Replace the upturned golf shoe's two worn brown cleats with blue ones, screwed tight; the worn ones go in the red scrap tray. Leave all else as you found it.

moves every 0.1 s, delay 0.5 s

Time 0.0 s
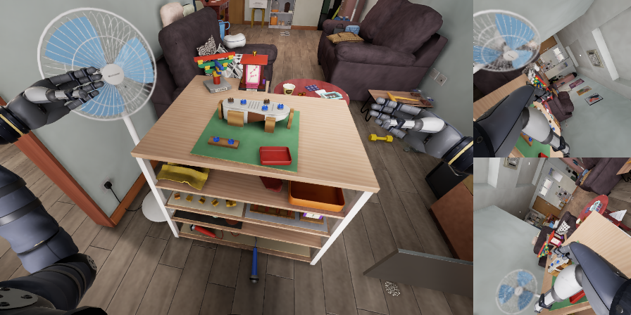C545 R581560347409490539538514592096t515488623i521606624m504606625r487607622l472604602e608614244 L420546353594487532532497405096t515512623i521394624m504394625r487393622l472396602e409621282 E513544

hold
R500498500 L500498500
R500494500e500494500 L500494500e500494500
R500488500e500487499 L500487500e501487499
R500482499e500481499 L500482499e501481499
R500477499e500478501 L500477499e499478501
R500472500e502476503 L500473500e497476503
R500475500e502477502 L500475500e497477502
R500479500e500480500 L500479500e499480500
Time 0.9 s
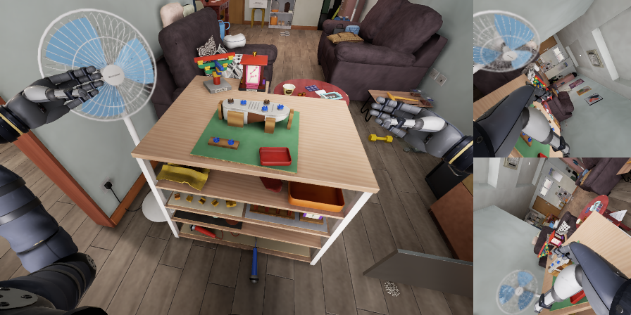C545 R581560347409490539538514592096t515488623i521606624m504606625r487607622l472604602e608613244 L420546353594487532532497405096t515512623i521394624m504394625r487393622l472396602e409621282 E513544

R500480500e500480500 L500480500e500480500
R500481500e500480500 L500481500e501481499
R500481500e500480499 L500481500e501481499
R500480500e499480500 L500480500e501480500
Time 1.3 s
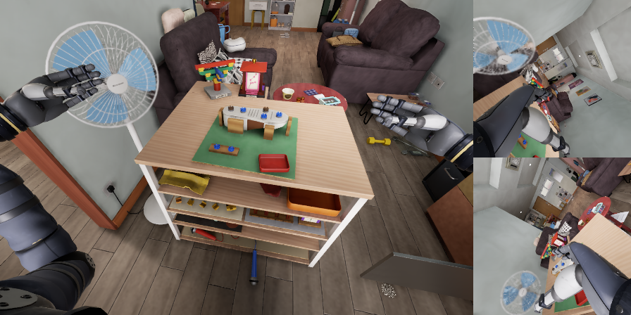C545 R581558347409490539538514591096t515488623i521606624m504606625r487607622l472604602e608613244 L420544353594487532532497405096t515512623i521394624m504394625r487393622l472396602e408620282 E513544

R500479500e499480500 L500480500e501479500
R500478500e500479500 L500479500e500479500
R500480500e500479499 L500480500e500480499
R500479499e500479500 L500479500e500479500
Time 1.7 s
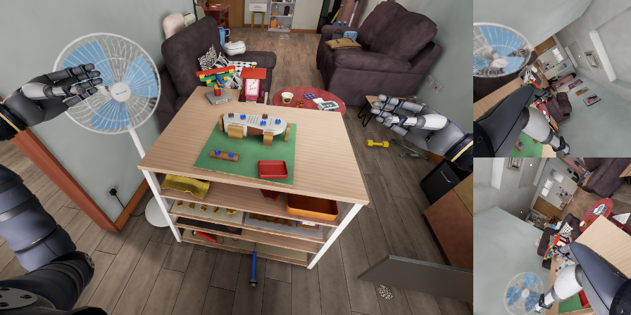C545 R581558347409490539538514592096t515488623i521606624m504606625r487607622l472604602e608613244 L420544353594487532532497405096t515512623i521394624m504394625r487393622l472396602e408620282 E513544

R500480499e500480500 L500479499e500479500
R500480500e500480500 L500479499e500480500
R500482500e499481499 L500483500e502481499
R500487500e498484498 L500488500e504485497
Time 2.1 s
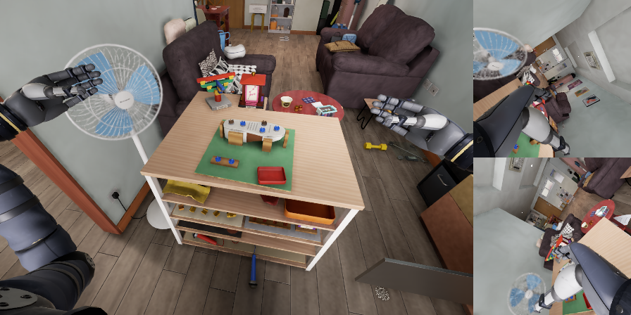C545 R581558347409490539538514592096t515488623i521606624m504606625r487607622l472604602e608613244 L420544353594487532532497405096t515512623i521394624m504394625r487393622l472396602e408620282 E513544

R500494500e498491498 L500494500e503492497
hold
hold
hold
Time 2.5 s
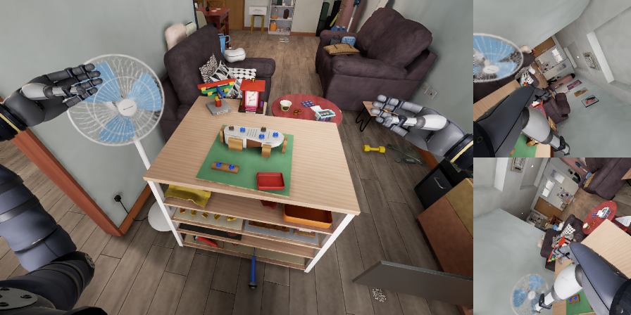C545 R581559347409490539538514592096t515488623i521606624m504606625r487607622l472604602e608613244 L420545353594487532532497405096t515512623i521394624m504394625r487393622l472396602e409620282 E513544

hold
hold
B500500504
B500500513
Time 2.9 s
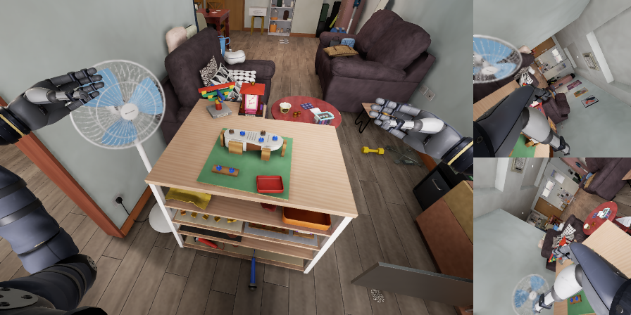C545 R581560347409490539538514591096t515488623i521606624m504606625r487607622l472604602e607614244 L420546353594487532532497405096t515512623i521394624m504394625r487393622l472396602e409621281 E513544

B500500526
R498500501 L498500500 B500500539
L497500499 B500500549
B500500558
R499499500 L499500499 B500500565
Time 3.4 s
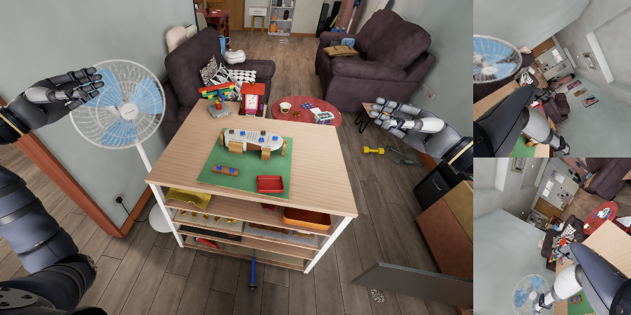C545 R581560347409490539538514592096t515488623i521606624m504606625r487607622l472604602e607614245 L420546353594487532532497405096t515512623i521394624m504394625r487393622l472396602e409621281 E513544

B500500571
B500500575
R499500500 L499500500 B500500577
B500500577
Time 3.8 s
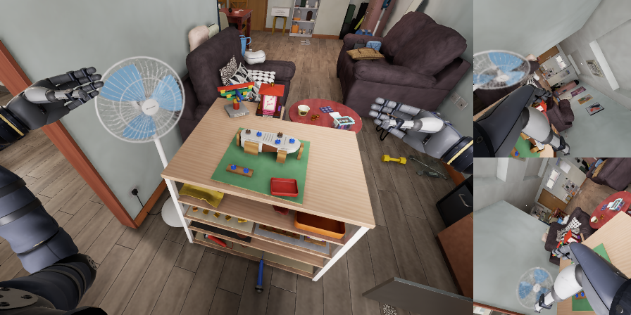C545 R581560347409490539538514592096t515488623i521606624m504606625r487607622l472604602e607614246 L419546353594487532532497405096t515512623i521394624m504394625r487393622l472396602e408621279 E513544

B500500574
B500500570
B500500564
B500500557
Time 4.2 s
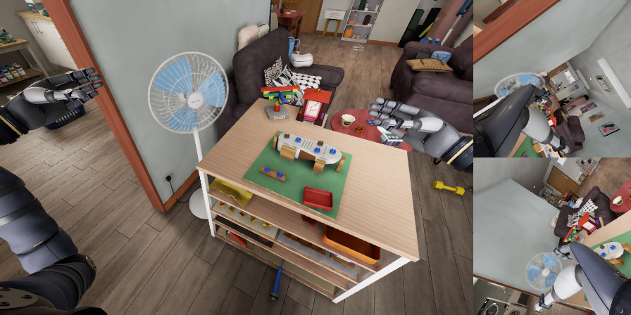C545 R581560347409490539538514592096t515488623i521606624m504606625r487607622l472604602e606614247 L419546353594487532532497405096t515512623i521394624m504394625r487393622l472396602e407621279 E513544

B500500547
R501500499 L501499500 B500500536
L502499500 B500500524
R502500499 B500500512
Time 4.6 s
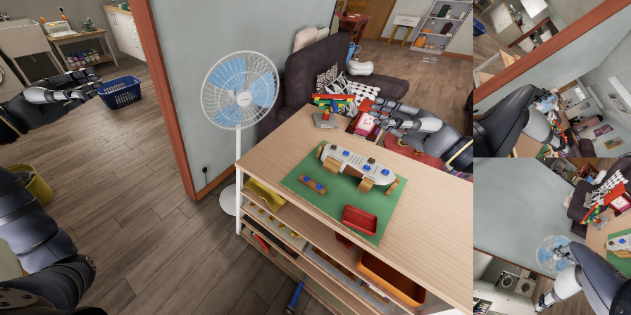C545 R581560347409490539538514592096t515488623i521606624m504606625r487607622l472604602e607614247 L419546353594487532532497405096t515512623i521394624m504394625r487393622l472396602e408621279 E513544

R503500499 L502500500 B504500503
R502500499 B514500497
B527500495
R501502505 B540500493
